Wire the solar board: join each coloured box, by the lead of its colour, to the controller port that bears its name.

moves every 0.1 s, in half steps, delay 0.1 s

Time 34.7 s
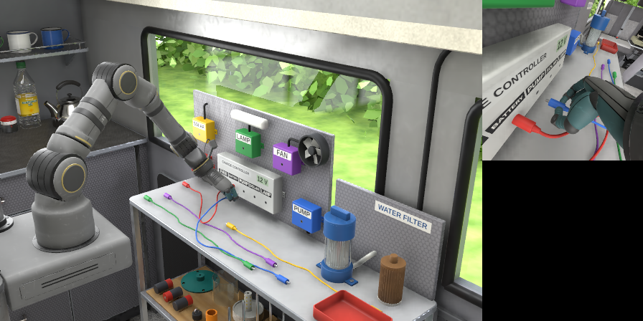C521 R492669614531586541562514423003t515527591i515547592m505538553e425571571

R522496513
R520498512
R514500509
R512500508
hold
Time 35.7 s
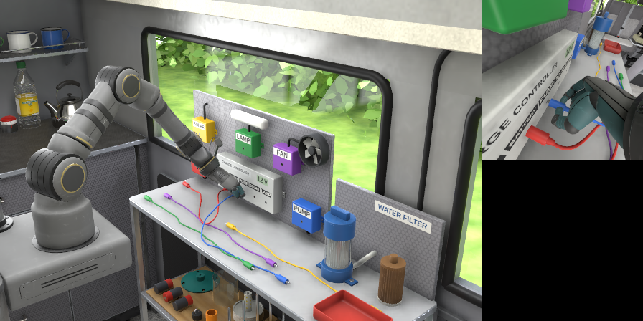C521 R497669617534584542562514423003t514527591i515548592m505538553e426573572

R505500507t504523485i506478482
R508500510t504524484
R511498513i506477481
R514498514t504524484
R515500516
R515498516
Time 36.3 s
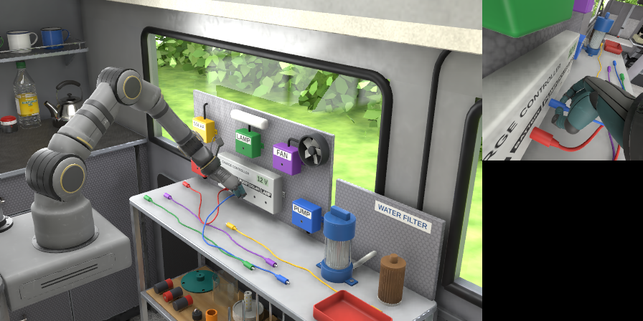C521 R497669618534584542562514423003t514528591i515548593m505538553e427574573

R517498515
hold
hold
hold
R507500508
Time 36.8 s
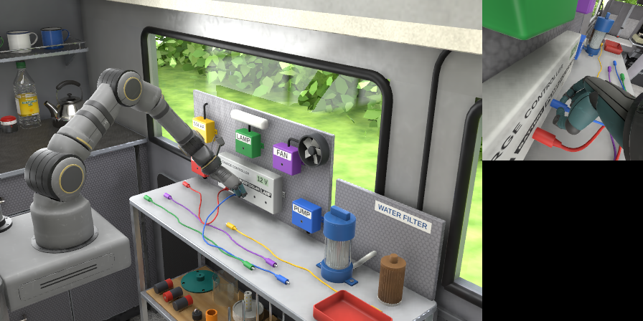C521 R498669618534584542562514422003t512528590i515548593m505538553e428575573

R499498503
R495498498
R492498495
R492498495
hold
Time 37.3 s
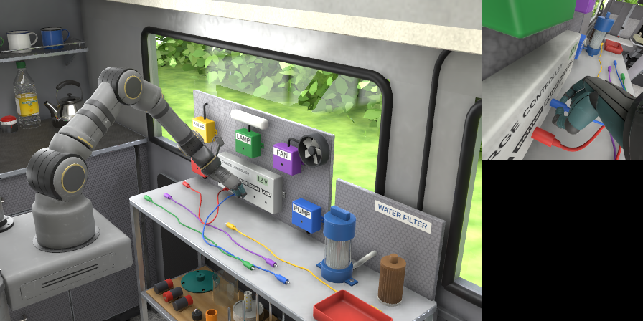C521 R498669618534584543562514423002t514528591i515548593m505538553e427574573

hold
hold
hold
hold
hold
hold
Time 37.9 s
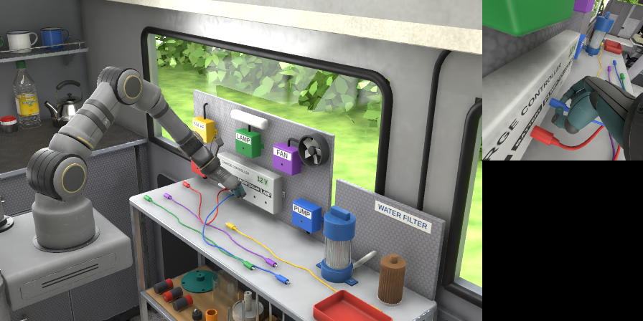C521 R497669618534584542562514423002t515528591i515548593m505538553e427574572

hold
R499498498
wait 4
Rt503523484
hold
hold
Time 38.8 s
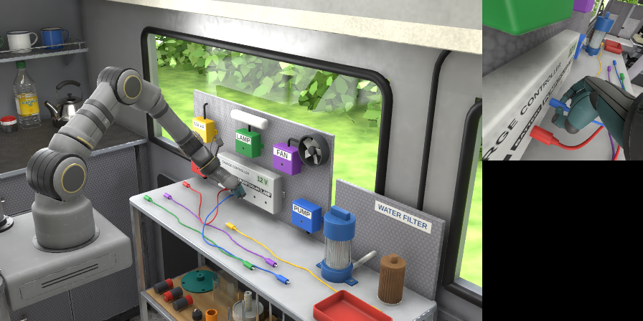C521 R497669618534584542562514423002t514528591i515548593m505538553e427574572

Rt501518489i504482487
R500498500t500506497i501494497
Rt500499500i500501500
Rt501498500
Rt501498500i500502500
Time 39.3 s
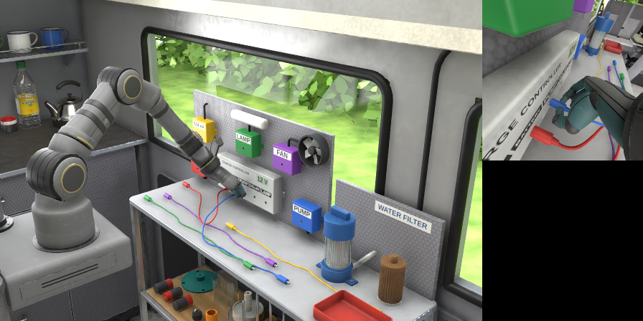C521 R497669618534584542562514423003t514528591i515549593m505538553e427574572

Rt501497500
Rt500494500i499507499m500499502
R501500497t500494501i499509498m500499505
Rt499497500i499507498m500499506
Ri500502499m500500505
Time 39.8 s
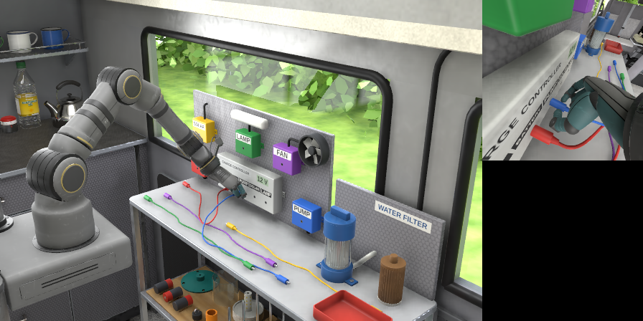C521 R497669618534584543562514423013t514521591i514556592m505537555e427574572

Rt500501499m500500504
Rm500500503
R499496498
R494486496
R489472494500496500500
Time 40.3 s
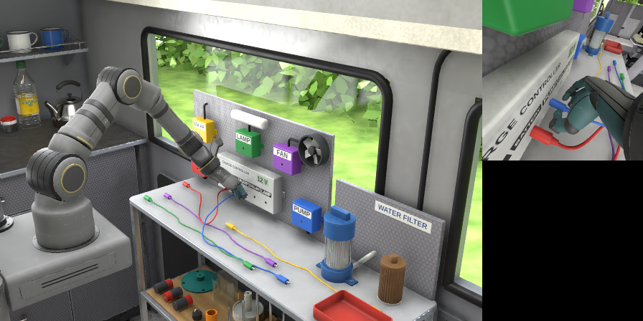C521 R497669618534584543562514423014t514521590i514558591m505537562e427573572

R486460491499480498500
R484454491500464496500
R484460493500444494500
R481472496502432493500
R475482501499426492500
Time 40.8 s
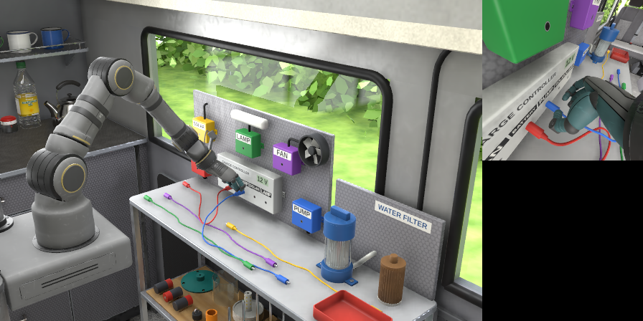C521 R494661617528583548575513435014t514521590i514558591m505537562e423566567

R464492505500426494500
R443500513498426494500
R422506521498424494500
R402514534500422494500
R387524546502418493500
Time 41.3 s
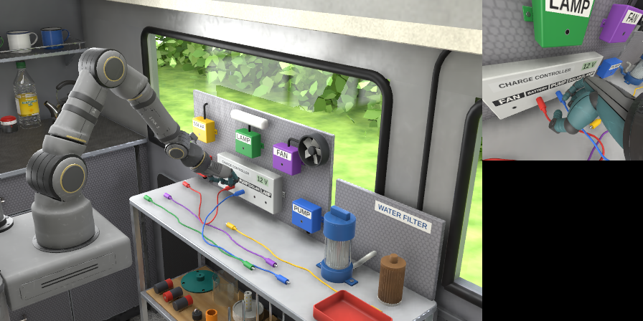C521 R484660618504583556598508482014t514521590i514558591m505537562e421560559

R379534553502418493500
R377544558502418493500
R386546555503426492500
R400546552504434494500
R422538541502448495500
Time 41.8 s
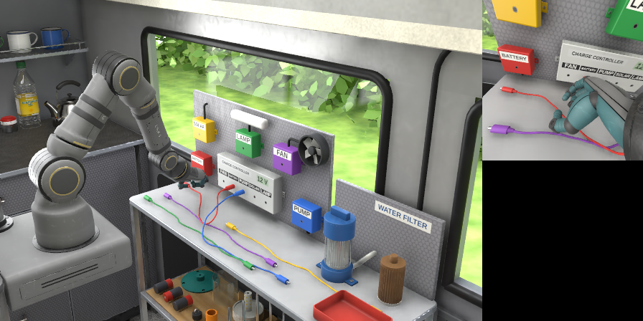C521 R459667628477584549592503539014t514521590i514558591m505537562e431562554

R441528531501460497500
R464516518501476497500
R484508508
hold
hold
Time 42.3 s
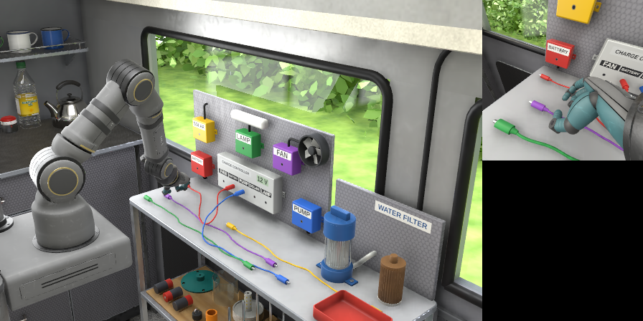C521 R446673634467584543578500562014t514521590i514558591m505537562e437568556

hold
R495506510
R487512522
R479520534501502502500
R476524537
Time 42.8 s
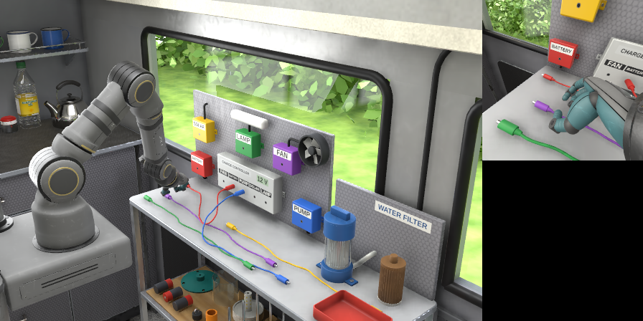C521 R445675636466584543578500562014t514521590i514558591m505537562e437569558

R478530532
R483534524
R491532514
R496526506
R499516503
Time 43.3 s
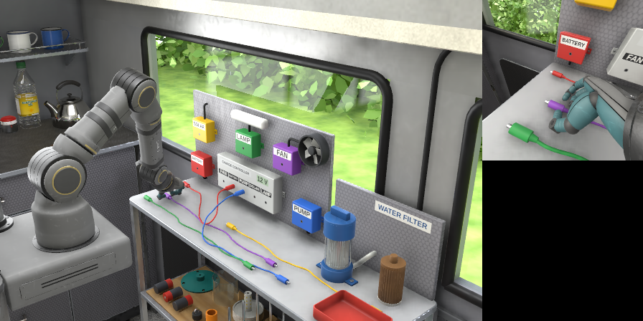C521 R441681642466584543579500562014t514521590i514558591m505537562e436575565

hold
hold
hold
hold
Rt500502500i500497500
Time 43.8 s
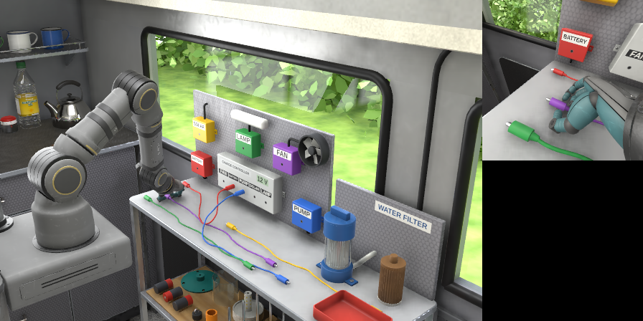C521 R441683642466584543579500562014t514521590i514558591m505537562e437576567

Rt500504500i500495500
R499500498
Rt500503500i500495500
Rt500502500i500495500
Rt500502500i500495500
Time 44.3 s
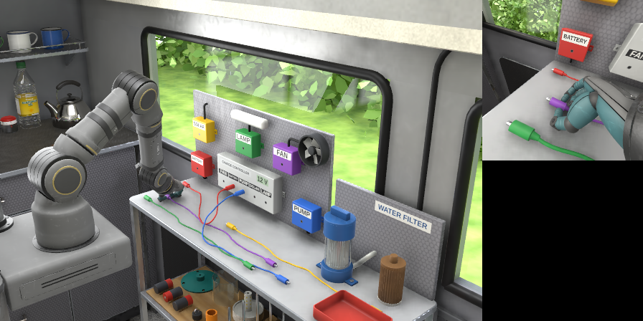C521 R440683642466584543579500562007t514525590i515552592m505536562e437576567

Rt500502500i500495500
Rt500500499i500498499
Rt501506497i502493496m500500498
Rt502512494i503488492m500500497
Rt502514493i503488492
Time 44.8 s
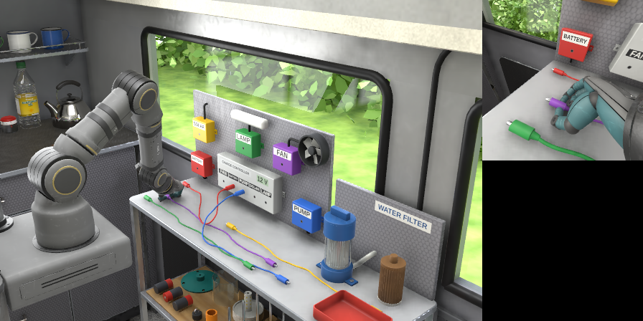C521 R440683642466584543579500562003t514526590i516548591m505537561e437576567

Rt502515493i503487492m500500497
Ri503487493
Rm500500497
R501496497t501510496i502490495
R500484496t501506497i501494497m500500497
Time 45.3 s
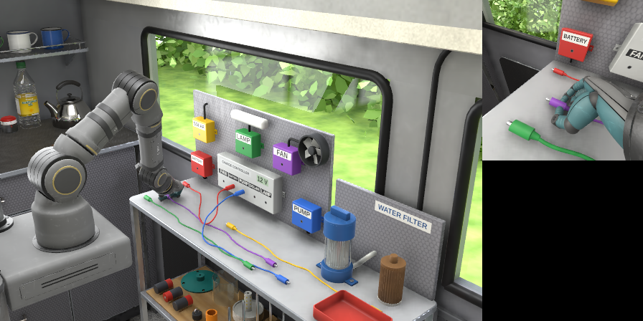C521 R440683642466584543579500562002t515527590i515548591m505537557e437576567

R501468491498504501500
R502458489499518503500m500500498
R502456489497536503500m500501498
R503464490494554507500
R505470492492568507500t501508497i502493496
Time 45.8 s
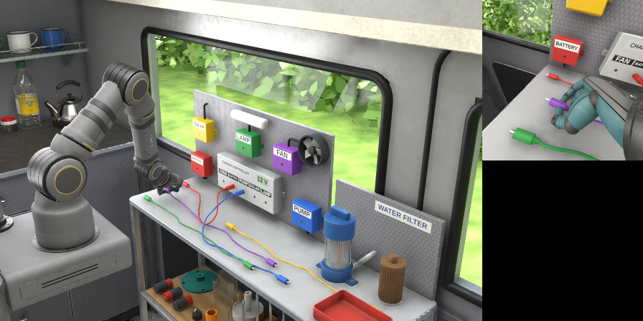C521 R441676641471584546586502551003t515527590i515548591m505537553e432571565

R508474493493576509500t501510496i502491495e411472526
R510474492493578509500t501511495i502490494
R511476489495578508500t501512494i501488493
R513476489495578510500t502514493i501487492
R518476486495580510500
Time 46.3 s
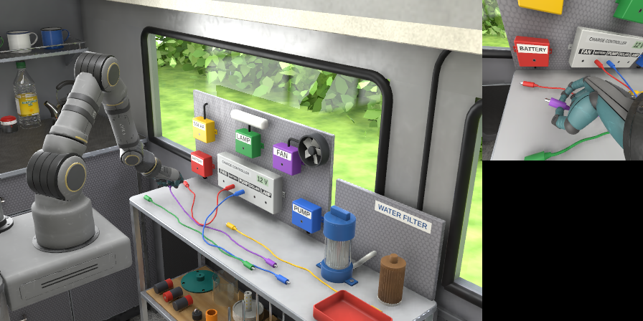C521 R443671639492585553600509500003t514527590i518548591m505538553e415565570

R523478482496580512500t503515492i501487491
R529480480497580514500i502487492
R538482477499578513500
R567488474500574511500
R592496473500566511500
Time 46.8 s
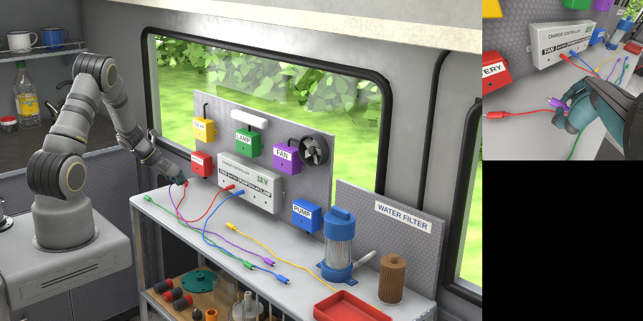C521 R450666636515586549582517446003t514527590i515548591m505538553e413565572

R611506476501550508500
R612514485502532506500
R596518493501518502500
R573518500
R544512502
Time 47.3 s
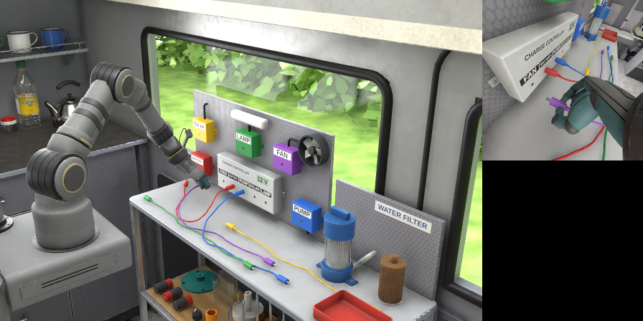C521 R471668632524587543561521424003t514527590i515548591m505538553e422572574

hold
hold
hold
hold
R508498503499502503500
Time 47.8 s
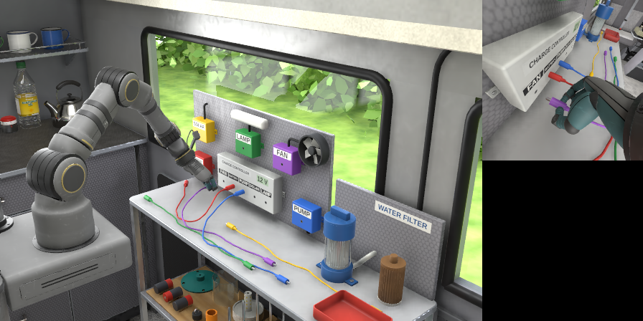C521 R475670633525587543561521424003t514527590i515548591m505538553e425575575

R514498508498504505500
R520498512
R522498513
R522498513
R520500512
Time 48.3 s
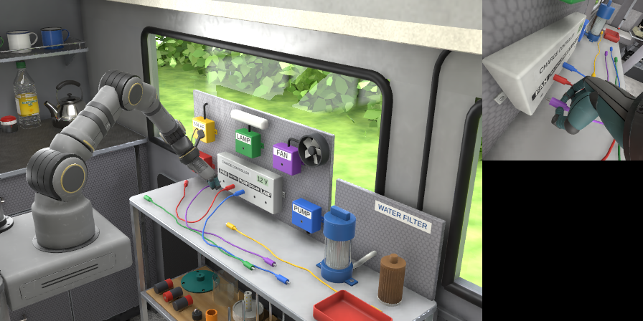C521 R478669635524588542559521422003t514527590i515548591m505538553e427577575

R514498509
R512498508
hold
R506498504
R503498503500500500500
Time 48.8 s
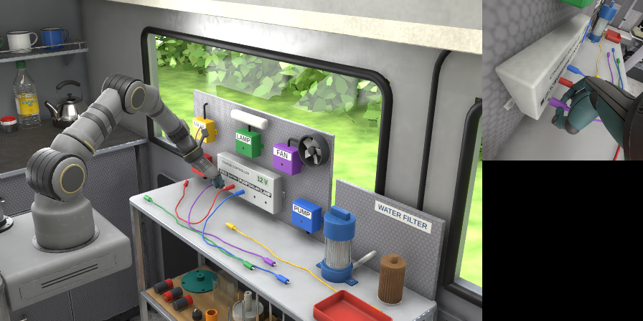C521 R480669637524588542559521422003t514528590i515548591m505538553e428579576

hold
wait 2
R506498504t504520488i504482487
R507498506t505522486i505480485
R510498509t505524485i505479484
R511498513
